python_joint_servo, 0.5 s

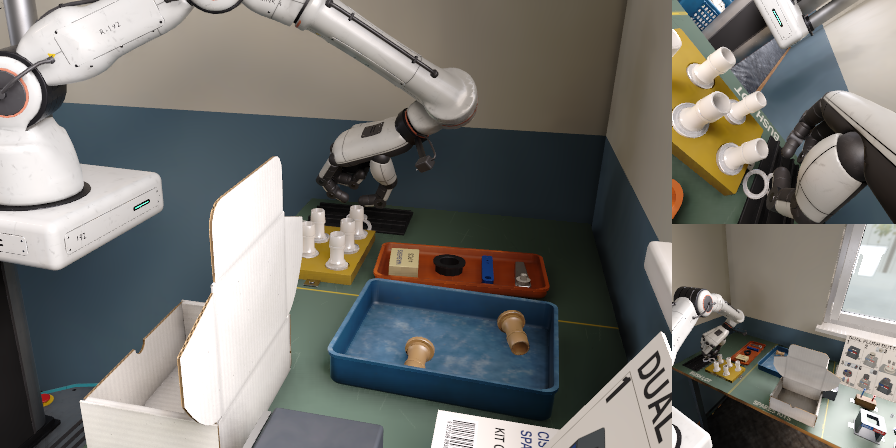R joints -22 57 66 -15 125 139, 514 317 60, -20 36 -91, -98 -12 17, 6, tips 24 47 155, 25 86 156, 9 62 105, -14 57 93, -30 56 85. Torso joints 449. Base. Camera 866 -813 478, -30 88 -36, 95 33 0
arm.servo_j([-0.390, 0.988, 1.144, -0.261, 2.188, 2.430])
arm.gripper.move(0.006)
arm.move_thumb(0.024, 0.047, 0.155)
arm.move_index(0.025, 0.086, 0.156)
arm.move_middle(0.009, 0.062, 0.105)
arm.move_ring(-0.014, 0.057, 0.093)
arm.move_little(-0.030, 0.056, 0.085)
torso.move(0.449)
base.move(0.000, 0.000, 0.000)

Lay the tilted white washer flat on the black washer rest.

arm.servo_j([-0.403, 1.048, 1.131, -0.223, 2.114, 2.448])
arm.move_thumb(0.024, 0.046, 0.155)
arm.move_middle(0.008, 0.062, 0.105)
arm.move_little(-0.030, 0.055, 0.085)
